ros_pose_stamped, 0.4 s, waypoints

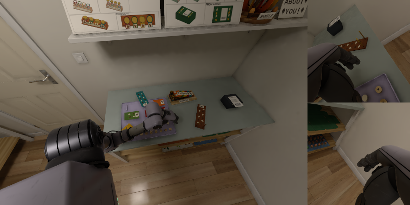R 410 -300 147, 0 0 -100, 99 15 0, 96, tips 15 -12 123, 26 105 124, 5 106 125, -16 106 122, -40 102 103. L 410 300 147, 0 0 -100, -99 15 0, 96, tips 15 12 123, 26 -105 124, 5 -106 125, -16 -106 122, -40 -102 103. Base. Head 65 54. Camera 191 67 802, 25 54 -80, 91 -42 0
right_pose: {position: {x: 0.4099, y: -0.2997, z: 0.1471}, orientation: {x: 0.653, y: 0.757, z: 0.000, w: 0.001}}
right_gripper: {position: 0.0960}
right_thumb: {thumb_x: 0.0150, thumb_y: -0.0121, thumb_z: 0.1231}
right_index: {index_x: 0.0259, index_y: 0.1054, index_z: 0.1244}
right_middle: {middle_x: 0.0050, middle_y: 0.1063, middle_z: 0.1253}
right_ring: {ring_x: -0.0161, ring_y: 0.1062, ring_z: 0.1217}
right_little: {little_x: -0.0397, little_y: 0.1020, little_z: 0.1032}
left_pose: {position: {x: 0.4100, y: 0.2995, z: 0.1469}, orientation: {x: -0.651, y: 0.759, z: 0.000, w: 0.001}}
left_gripper: {position: 0.0960}
left_thumb: {thumb_x: 0.0150, thumb_y: 0.0120, thumb_z: 0.1231}
left_index: {index_x: 0.0259, index_y: -0.1054, index_z: 0.1244}
left_middle: {middle_x: 0.0050, middle_y: -0.1059, middle_z: 0.1253}
left_ring: {ring_x: -0.0161, ring_y: -0.1062, ring_z: 0.1217}
left_little: {little_x: -0.0397, little_y: -0.1020, little_z: 0.1032}
base: {forward: 0.0000, left: 0.0000, turn_left: 0.000}
head: {pan: 1.138, tilt: 0.934}

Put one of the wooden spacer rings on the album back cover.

right_pose: {position: {x: 0.4097, y: -0.2995, z: 0.1473}, orientation: {x: 0.653, y: 0.757, z: 0.000, w: 0.001}}
right_thumb: {thumb_x: 0.0150, thumb_y: -0.0120, thumb_z: 0.1231}
left_pose: {position: {x: 0.4099, y: 0.2997, z: 0.1467}, orientation: {x: -0.651, y: 0.759, z: 0.000, w: 0.001}}
left_gripper: {position: 0.0715}
left_middle: {middle_x: 0.0050, middle_y: -0.0437, middle_z: 0.0789}
left_ring: {ring_x: -0.0109, ring_y: -0.0404, ring_z: 0.0716}
left_little: {little_x: -0.0268, little_y: -0.0370, little_z: 0.0706}
